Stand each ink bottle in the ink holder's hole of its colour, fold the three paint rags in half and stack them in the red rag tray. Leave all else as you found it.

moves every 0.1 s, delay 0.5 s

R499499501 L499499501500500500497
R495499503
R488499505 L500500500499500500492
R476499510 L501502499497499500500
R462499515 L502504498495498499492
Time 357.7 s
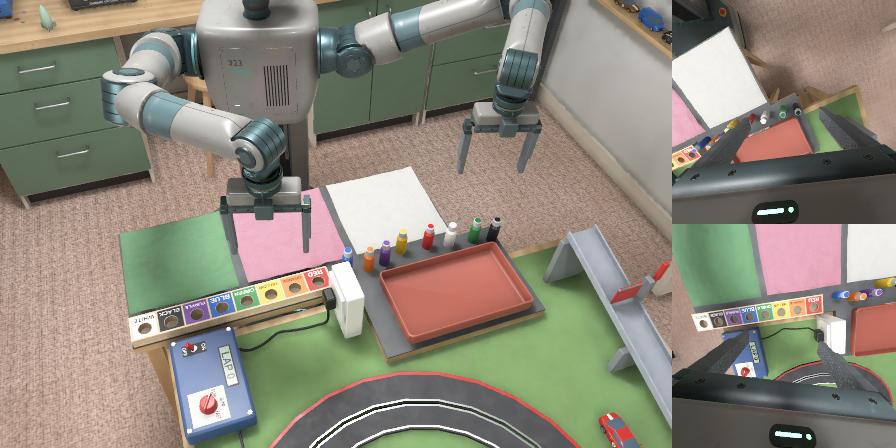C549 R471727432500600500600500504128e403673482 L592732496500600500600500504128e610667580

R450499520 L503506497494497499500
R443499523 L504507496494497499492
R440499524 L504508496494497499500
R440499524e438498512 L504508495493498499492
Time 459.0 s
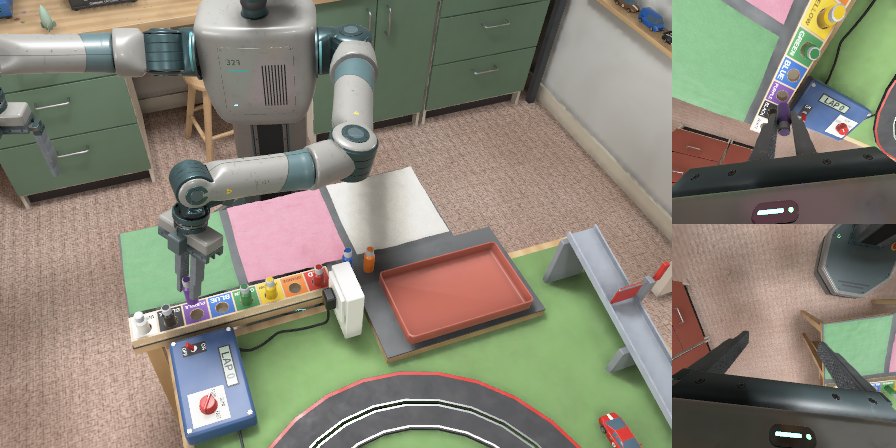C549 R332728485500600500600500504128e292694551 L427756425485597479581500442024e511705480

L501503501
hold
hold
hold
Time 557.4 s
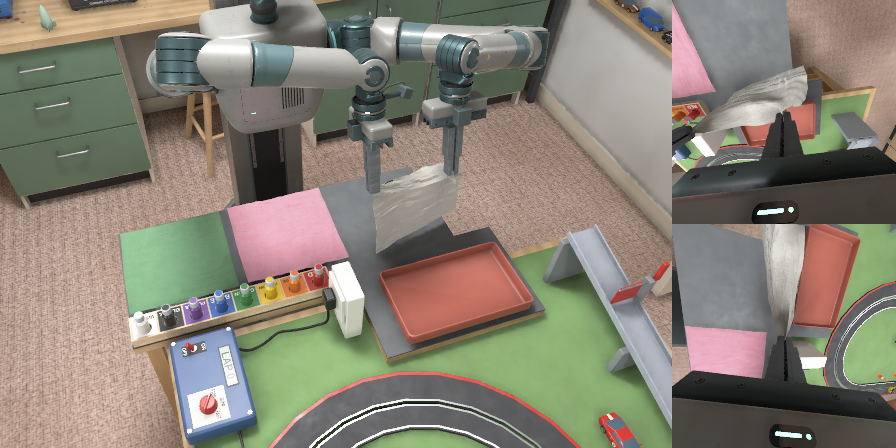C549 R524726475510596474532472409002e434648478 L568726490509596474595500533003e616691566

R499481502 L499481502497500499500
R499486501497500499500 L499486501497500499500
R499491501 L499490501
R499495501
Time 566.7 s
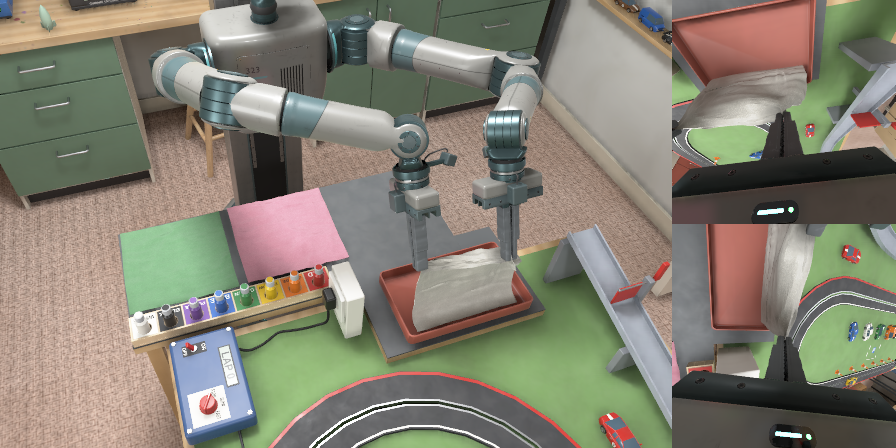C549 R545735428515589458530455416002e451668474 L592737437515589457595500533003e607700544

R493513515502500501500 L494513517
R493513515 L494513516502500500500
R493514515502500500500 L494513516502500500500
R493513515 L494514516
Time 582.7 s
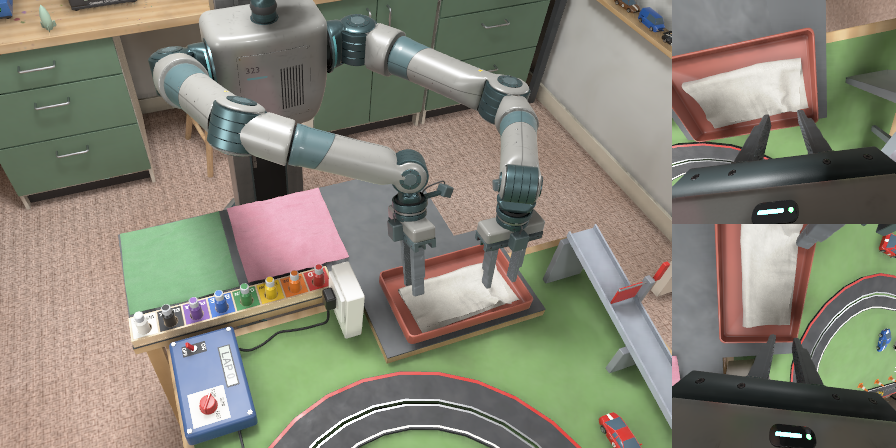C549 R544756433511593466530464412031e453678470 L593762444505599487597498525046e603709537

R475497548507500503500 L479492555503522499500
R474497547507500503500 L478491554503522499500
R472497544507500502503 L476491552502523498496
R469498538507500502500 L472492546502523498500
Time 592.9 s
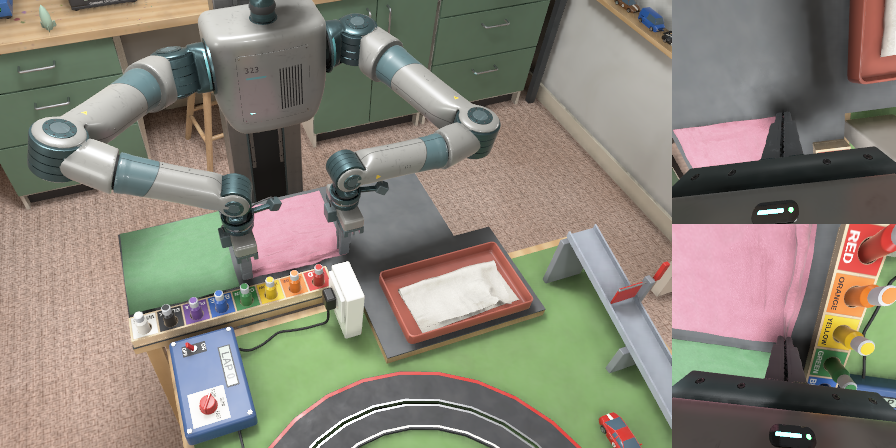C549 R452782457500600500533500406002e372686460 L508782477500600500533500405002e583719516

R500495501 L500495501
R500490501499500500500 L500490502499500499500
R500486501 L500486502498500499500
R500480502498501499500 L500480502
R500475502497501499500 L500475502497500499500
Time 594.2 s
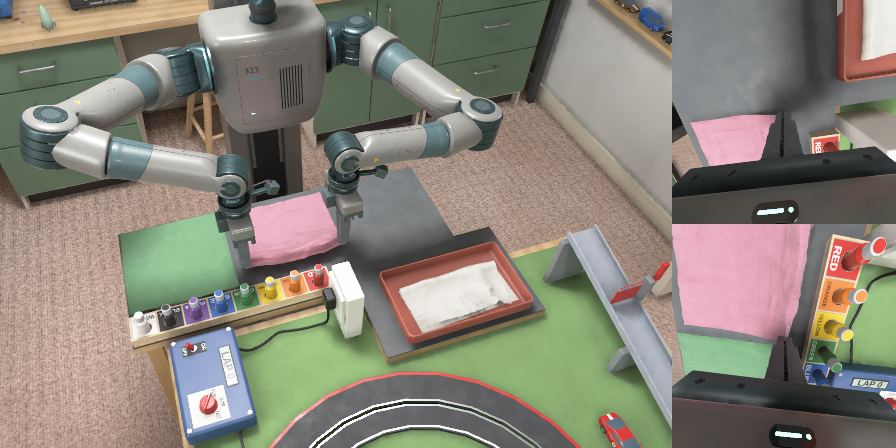C549 R451769458501600495532495405002e368677464 L508769478502600495533495406002e583710516

R500454507494500498500 L500454506494500498500e499450510
R500454507494500499500 L500454507494500498500
R500454506494500499500e496476515 L500454507494500498500
R501454506494500498500e496476516 L501454506494500498500
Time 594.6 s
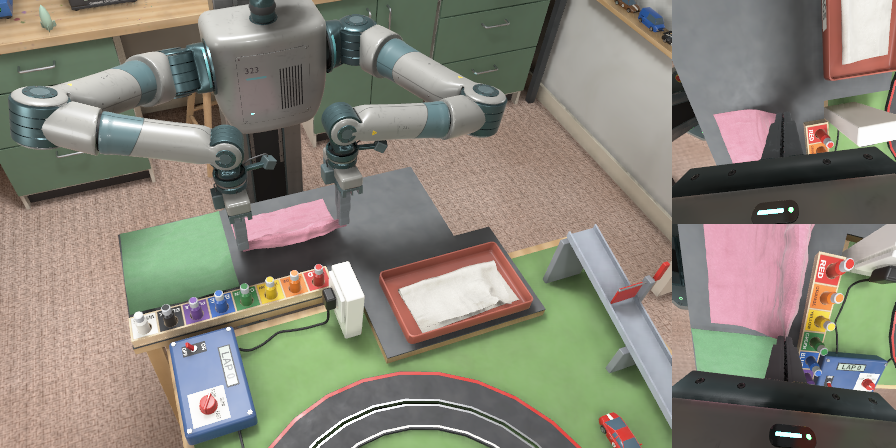C549 R452754459504599488532488406002e365670468 L508754479504599488532488406002e583700517

R502454506494500498500 L502454506494500498500e497459514
R503454507494500498500 L503454507494500498500e499457518
R509457508494500498500 L509456508494500498500e503461522
R517461509494500498500 L517460509494500498500
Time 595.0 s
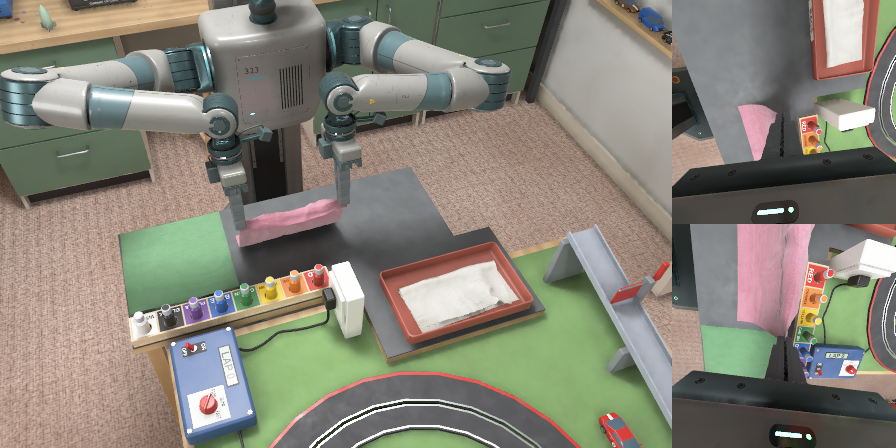C549 R451739461506598482532480407002e363662473 L508739481506598482532481407002e583685520

R528469510495500498500 L528469510495500498500
R536477510496500499500 L536478510496500499500
R542486511 L542486511497500499500
R544491510498500500500e545482497 L545492510
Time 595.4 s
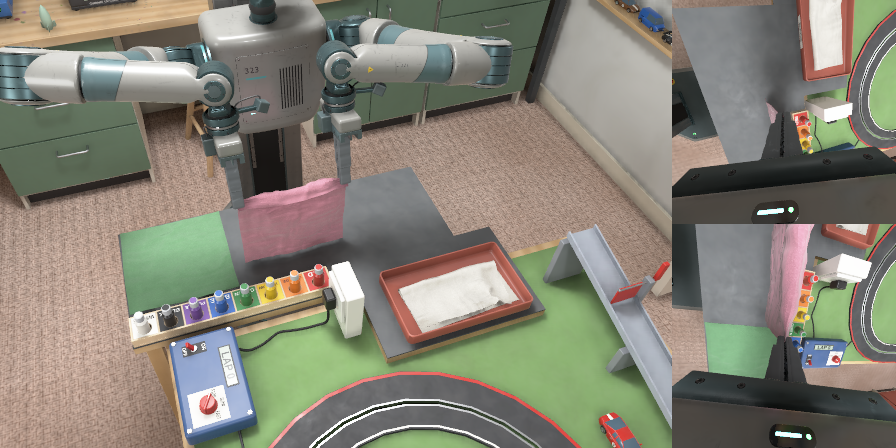C549 R452724463509596475531474409002e362654478 L508724483509596475531474409002e582671526

R545495510498500499500e546484498 L545495510
R545496510 L544496510499500499500
R545496510498500499500 L544496510498500499500
R544496510498500499500 L544496510
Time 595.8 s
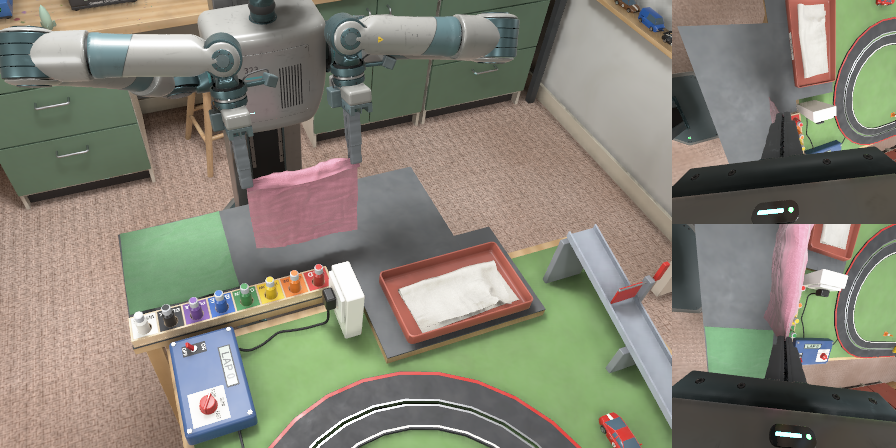C549 R461715466510595470531468410002e371647479 L517715486510595470531468410002e590668535

R544497510 L545497510498499499500
R544497509498499499500e545493502 L544497509
R544497506e544494503 L544497506498500499500
R544497503498500499500 L544496503498500499500
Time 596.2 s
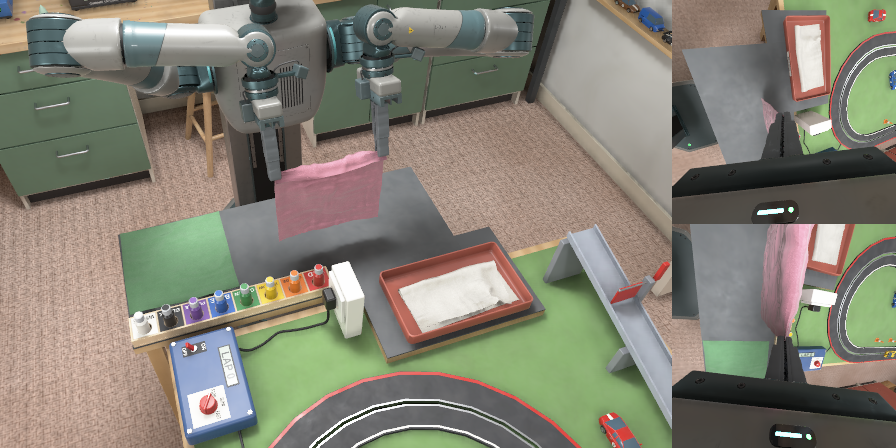C549 R475713469510594468530467411002e387642479 L532713489511594469531467411002e600672545

R544497498498500498500 L545497499e517513530
R544498494 L544497494498500499500
R543498489498500498500 L543498489498500498500
R541498484497500499500 L541498484497500498500
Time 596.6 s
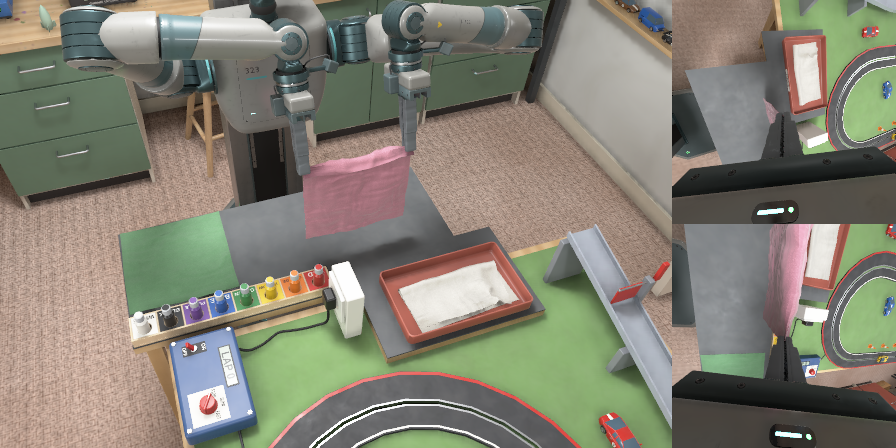C549 R490712472511594467530465411002e402639480 L547712492511594467531465412002e608677557

R538499479497500499500 L538499479
R536499475497499499500 L537498475497499499500
R534499472497500498500 L534499471497499499500
R531499469 L531499469497500498500
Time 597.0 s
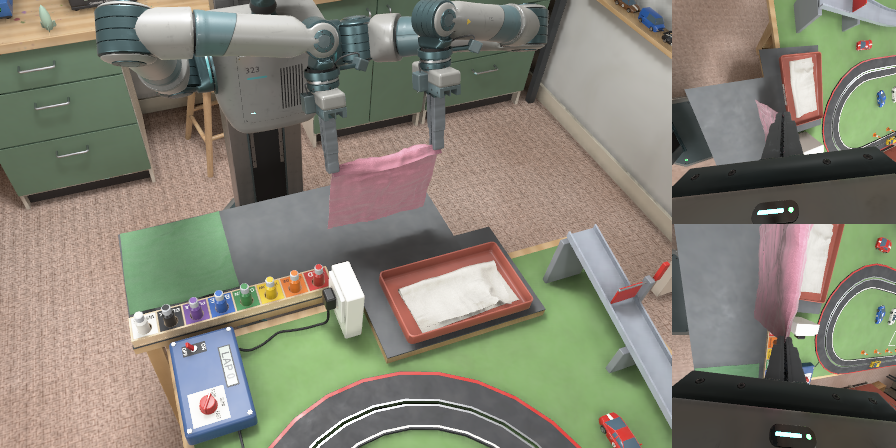C549 R505711472512593465530464412002e415639481 L562711491512593465530463412002e613681566

R530499467497500498500e528513498 L529500467497500498500
R528500465e527514498 L528500466
R528500465497500499500 L528500465497500499500
R527500465497500499500 L528499465497500499500e496502488
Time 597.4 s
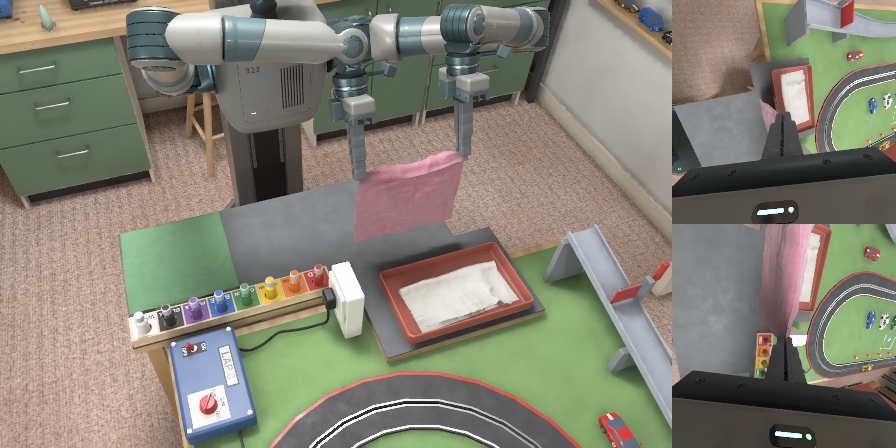C549 R518711465512592463530461413002e427643480 L575711484513592463530461413002e615685568

R527500465497500499500 L528499465
R527500465497500499500 L528499465497500498500
R526500466497500499500 L526500465497500498500
R524501466497500498500 L525502466
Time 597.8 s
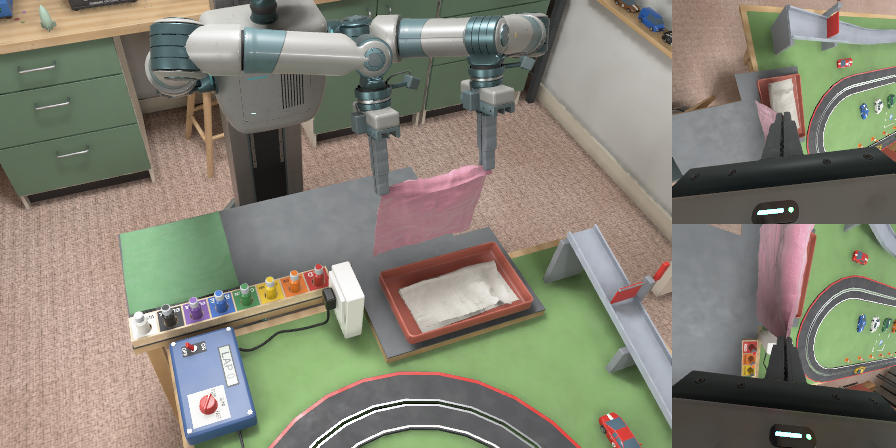C549 R529711454513591462529459413002e436647480 L585712473514591461530459414002e614687565

R521503468 L521503468497499499500
R518505470497500499500 L517504470
R513506473 L513505473497500499500
R510507476498500499500 L510507475
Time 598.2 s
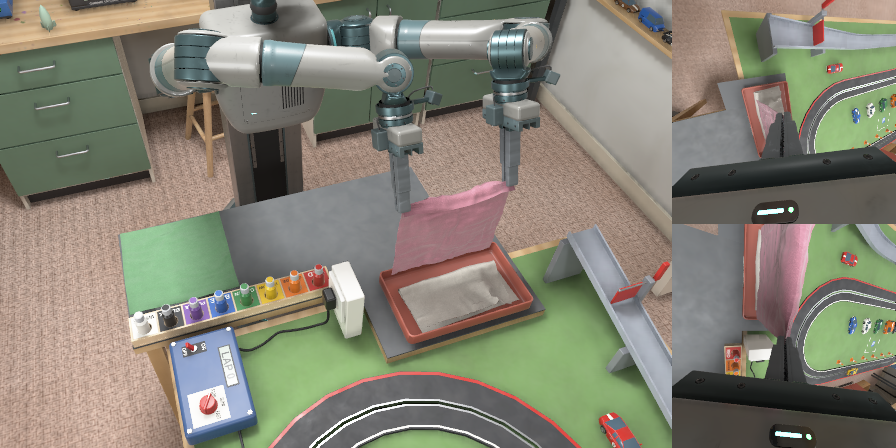C549 R538712442513590460529457414002e446653480 L595712462514590459529457415002e613687560

R507506479 L508506479498500499500
R505506481498500499500 L505506482
R503505485 L503505486
R503504489 L503504489
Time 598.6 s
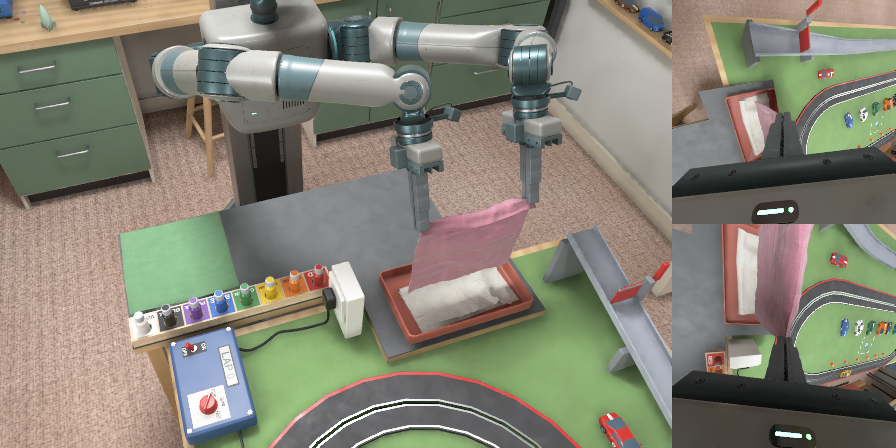C549 R546713431514589458529455415002e454659481 L602713451515589457530455416002e610688554

R502502493 L501502492
R501501495 L500500495
L499499498
hold
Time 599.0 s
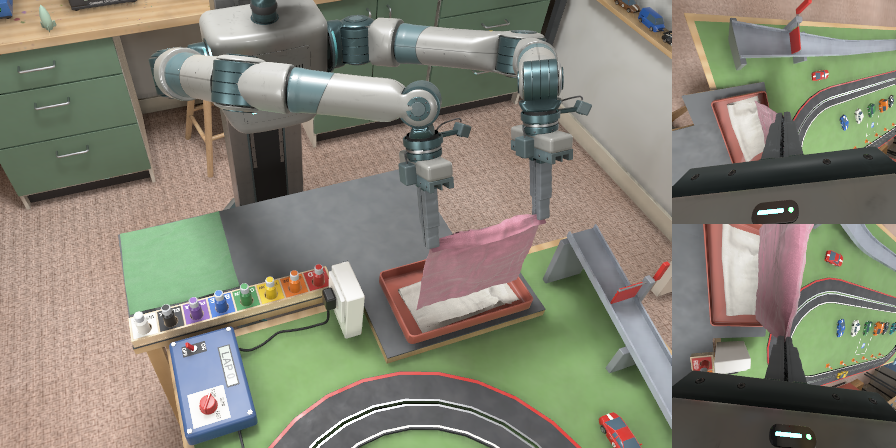C549 R549716424515589456528454416002e458664480 L605716444516589456529454416002e608690550

hold
hold
hold
R498499501
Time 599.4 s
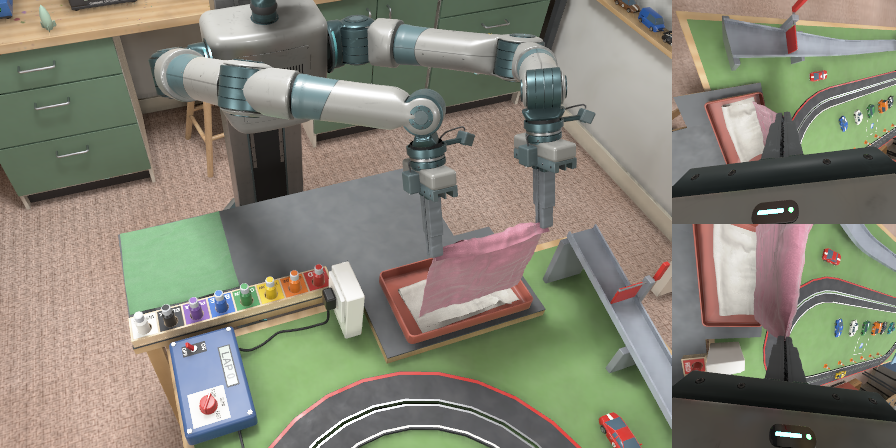C549 R550717421515588456528453416002e460666481 L606717441516588456529453416002e608690548

R496499501 L498498501
hold
hold
hold
hold
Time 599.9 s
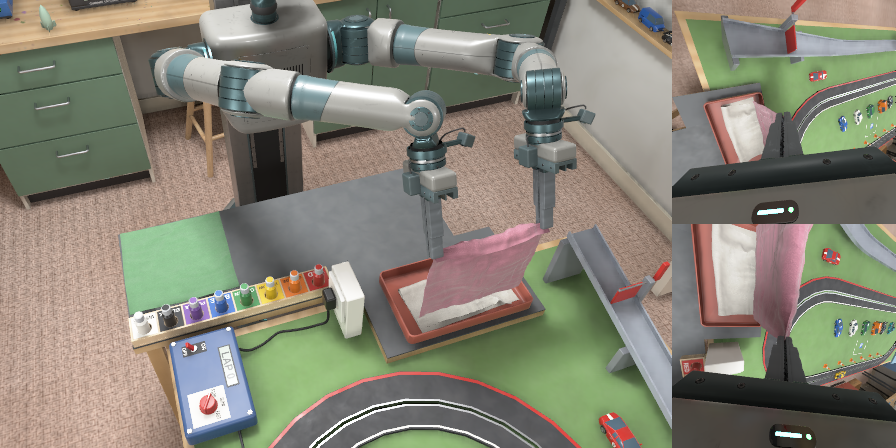C549 R550717421515588456528453416002e460666481 L606717441516588456529453417002e608690548

hold
hold
hold
R498502500 L498502500
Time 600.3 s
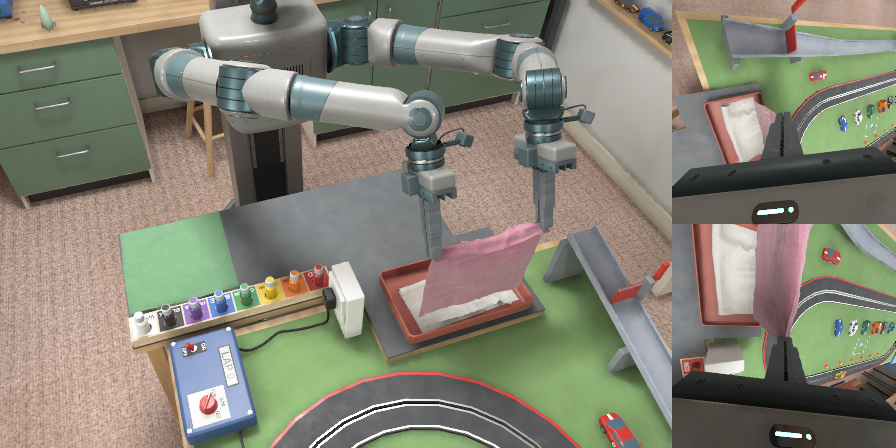C549 R549717421515588456528453416002e459665480 L606717441516588456529453417002e608690548

R499506499 L499506499
R499511498500499499500 L499511498499500500500
R500515498 L499515497
R499517499 L499517498
R499517501 L498518500
R497517506 L497517505
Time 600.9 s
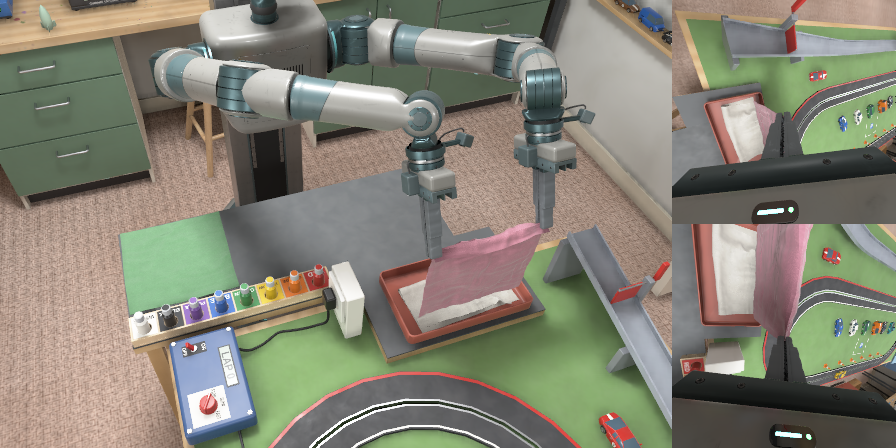C549 R549717421515588456528453416002e459666480 L606717441516588456529453417002e608690548

R496516510501499500500 L495516509501500500500
R495514514 L494514513
R494513515502500501500 L494512515502500501500
R493512515 L494512516
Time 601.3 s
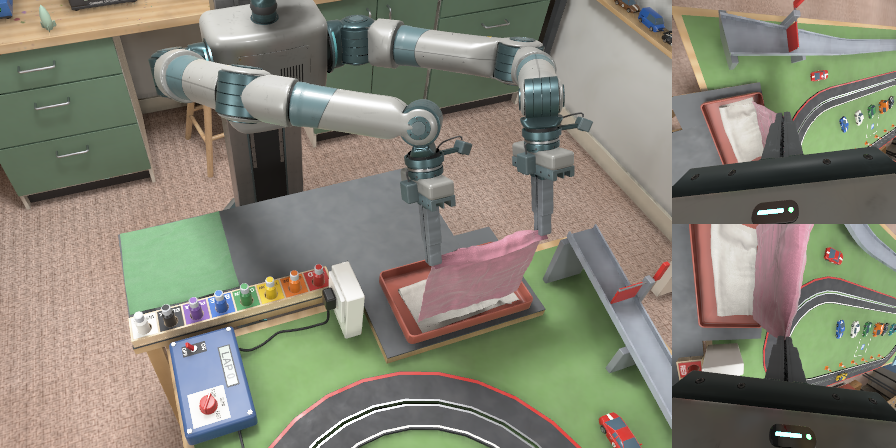C549 R550723420516588456529453416002e458668478 L606723440516588455529453417002e609694549

R493512516 L493512516502501501500
R493513516501500501500 L494512516
R493512516502500500500 L493512515502500501500
R493512516 L493511515
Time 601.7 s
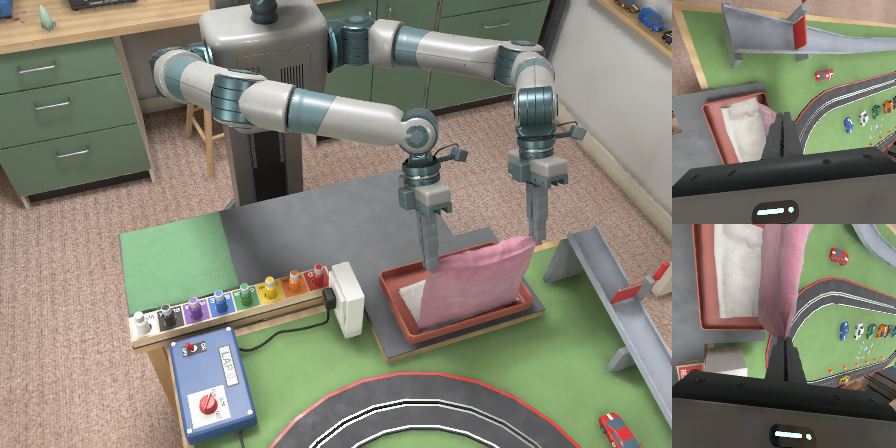C549 R549728423516589457529454416002e456668476 L605728442516588456529453417002e611696552

R493512515502500500500 L494512515502500501500
R494513516 L494512516
R494513516502500501500e499500500 L494513516
R494513516e499501499 L494513516502500500500
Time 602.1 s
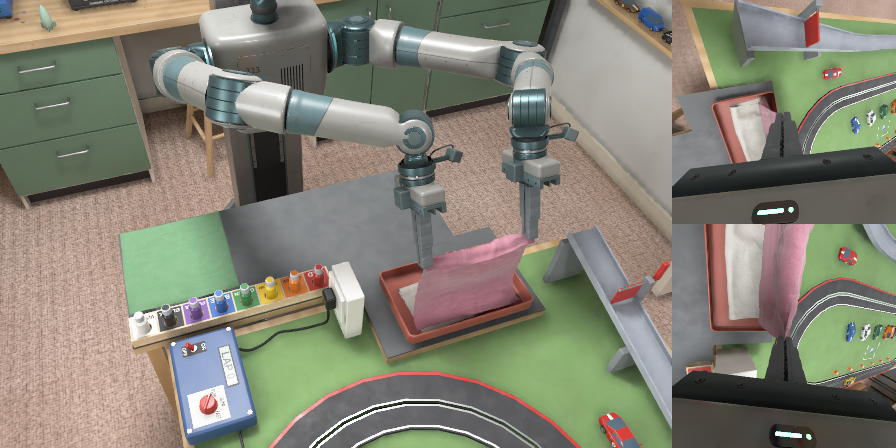C549 R547733428515589458530455416002e453668475 L604733447515589457529455416002e613699555

R494512515e499501499 L494512515
R493512515501500500500 L493512515502500501500
R493513514502500500500 L493513515
R493513515 L494513515502500501500
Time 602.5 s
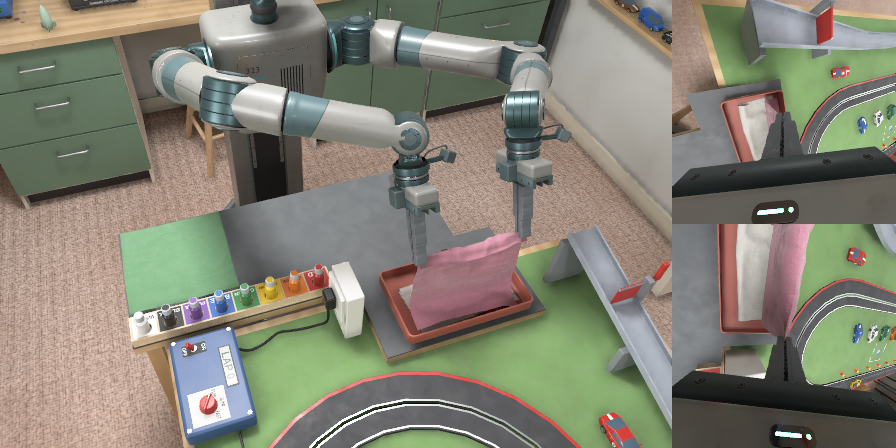C549 R546737433515590459530457415002e451668474 L602737452514590459530457415002e614701559

R494513515502500501500 L494513515
R494514515 L494513515
R494514515 L494513515501500500500
R494514515501500500500 L494513515
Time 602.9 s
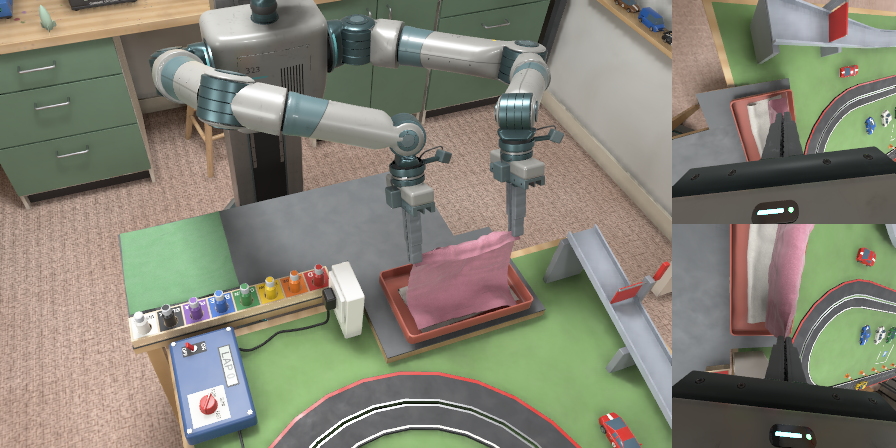C549 R544742437514591461530458414002e450667474 L600742457513591461530458414002e616703562

R494513515502500500500 L494513514502500501500
R495512513 L494513513
R495511511 L495511511
R496508508501500501500 L496508509501500500500e501502503
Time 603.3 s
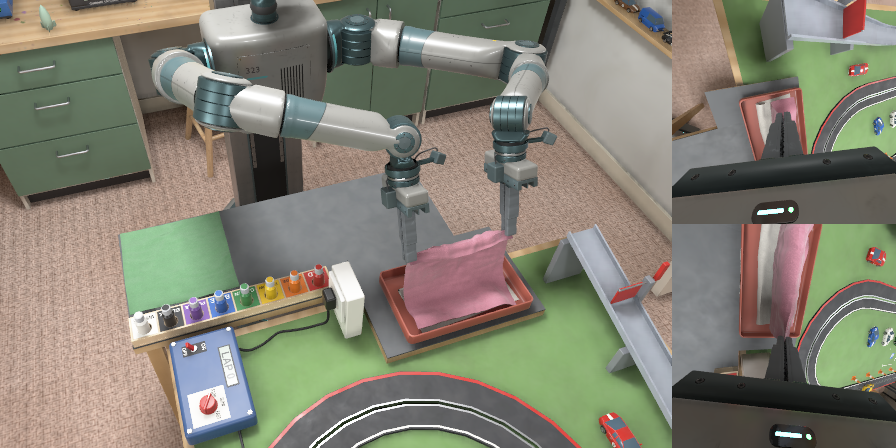C549 R542746442513592462530460413002e449668473 L598746462513592462530460413002e617705566

R497505506 L497505506e501500503
R498502504 L498502504
hold
hold
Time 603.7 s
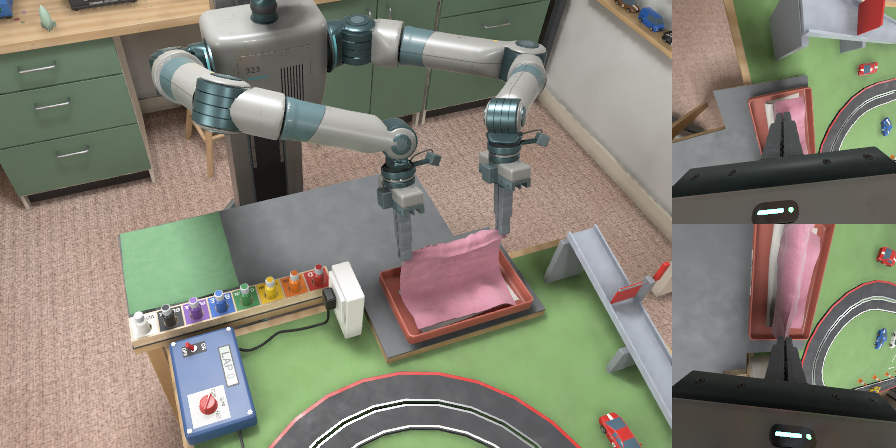C549 R541751446513592464530462413002e449669472 L597751466512592463530462413002e618707568

hold
hold
R500500498 L500500498
R501502495 L501501495
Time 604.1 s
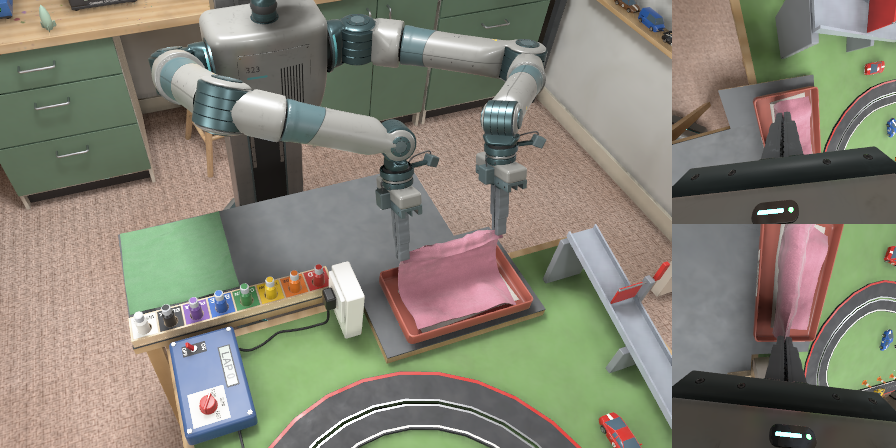C549 R540753448512593465531463413002e449669472 L596753468512593464530462413002e619707570

R502504491 L502503490
R502505487 L503505487
R503506485 L503506485
R503506485500500499500 L503506485
R504507485 L504506485
R504507486 L504507485500500499500
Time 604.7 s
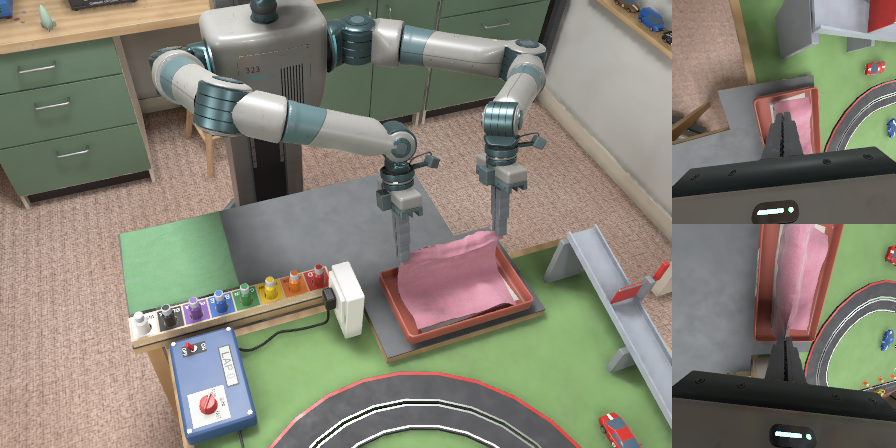C549 R541754447512593465531463412002e449670472 L597754467512593464531462413002e619707569

R504508486 L504508486
R503509486 L504509486
R503510486 L503509487
R503510487 L503510487
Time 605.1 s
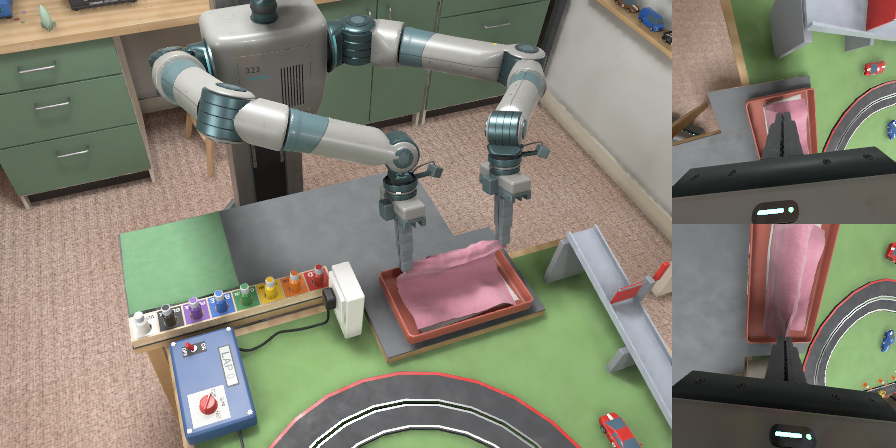C549 R542756442513593465531463412002e451674471 L598756461512593464531462412002e617708565

R503511488 L503511488
R503512489 L503512489
R503512489 L503512489
R503513489 L503512489
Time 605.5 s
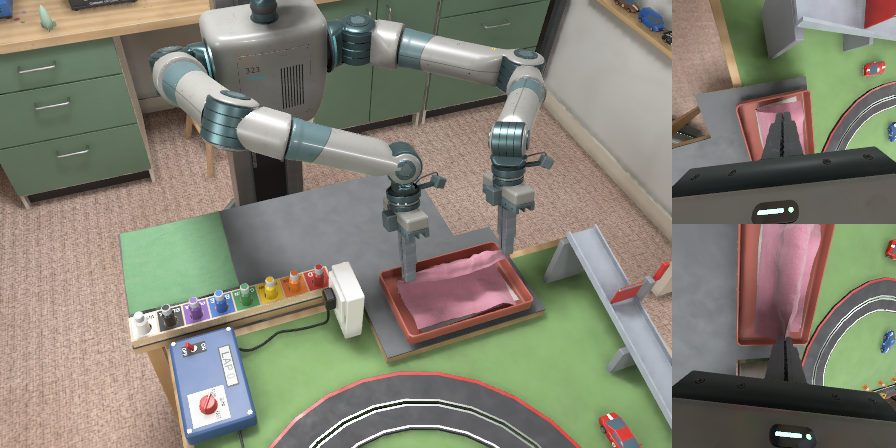C549 R544759437513593465530463412002e452677470 L600759456512593465530463412002e616710561

R503513490 L503512489
R502513490 L502513490
R502513491 L502513491
R501514491 L502513491
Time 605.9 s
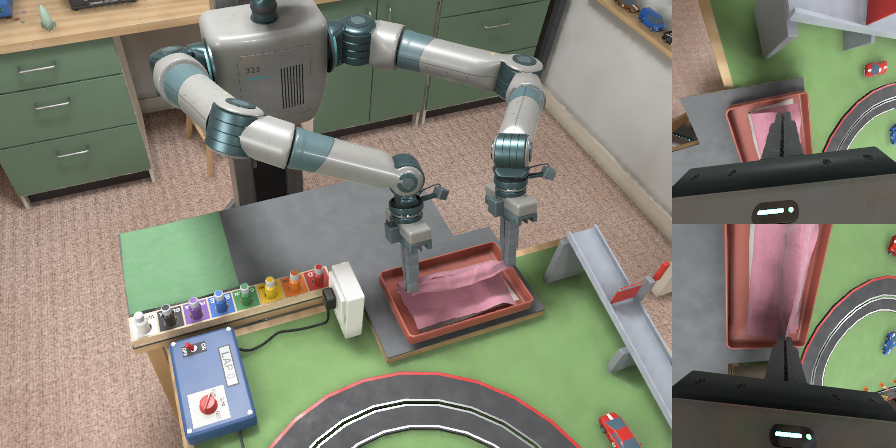C549 R545764433513593465530463412002e454682470 L602764452513593465530463412002e615711558

R501513492 L502512492
R501511493 L501511493e496503492
R501508495 L501508495
R501505497 L500505497
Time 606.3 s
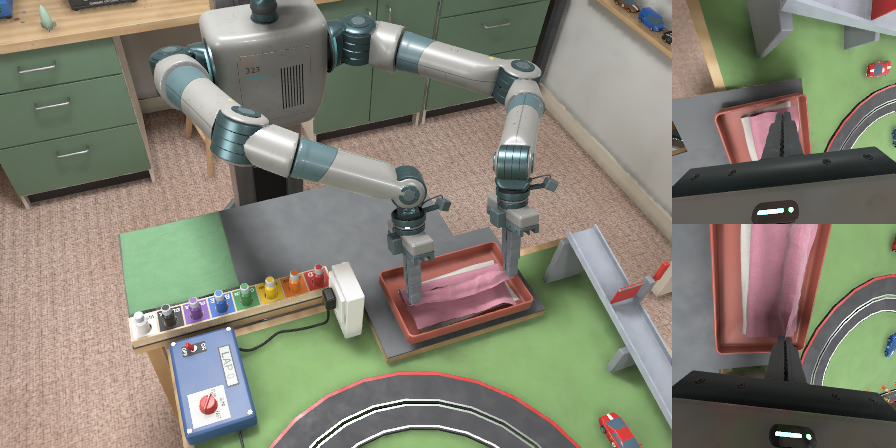C549 R547768429513593465530463412002e456686469 L603768449513593465530463412002e613714555

L499502499
hold
hold
hold
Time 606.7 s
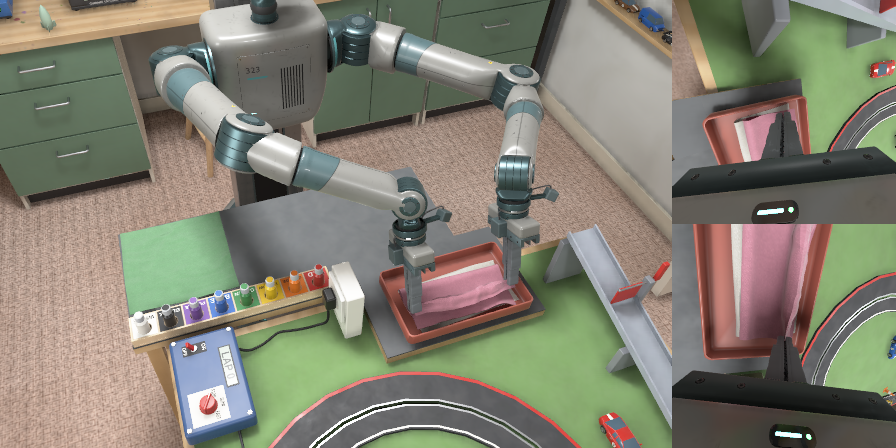C549 R547772427513593465530463412002e457689469 L604772446513593465530463412002e613715554

hold
R498496502 L499496502
R497494504 L498493504
R496490507 L497490507
R495487509 L496487509
R495485510 L495486511
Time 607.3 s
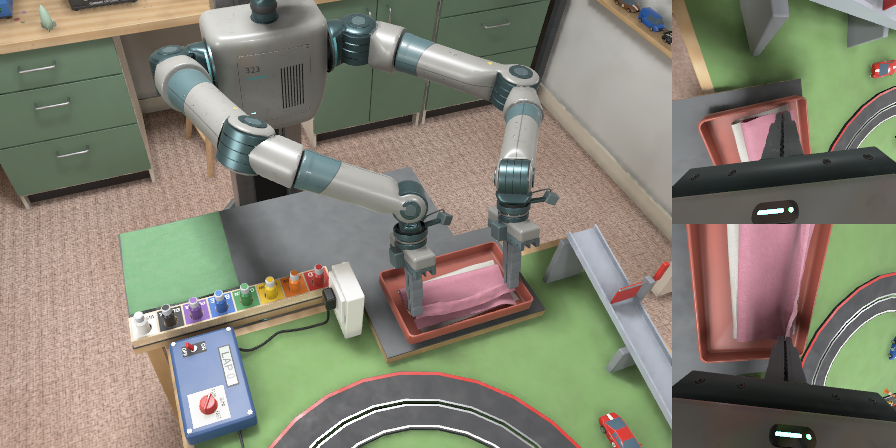C549 R548773426513593465530463412002e458691469 L604773446513593465530462412002e612715553

R495485510 L495485511
R495486511 L495485511500500501500
R495486511 L495485511
R494486512 L495486512
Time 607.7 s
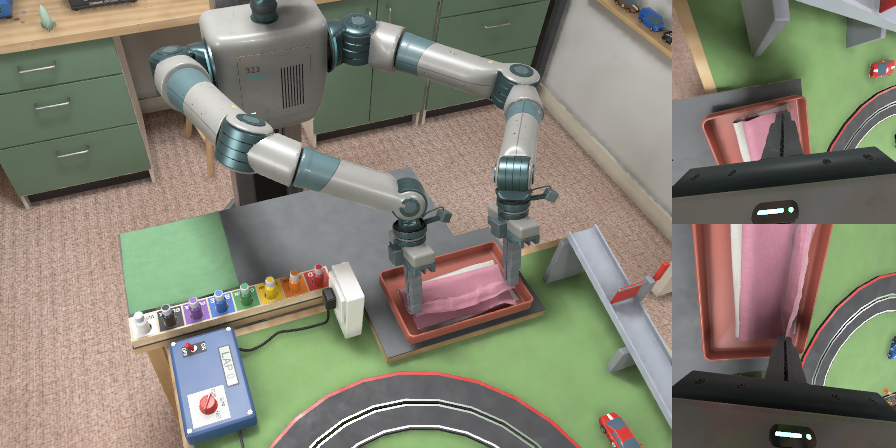C549 R547771428513593465530462412002e457688469 L603771447513593464530462412002e613714554

R494487513 L495486513
R494488513 L495488513
R495489514e500488504 L494489514
R494489515e499489503 L494490514
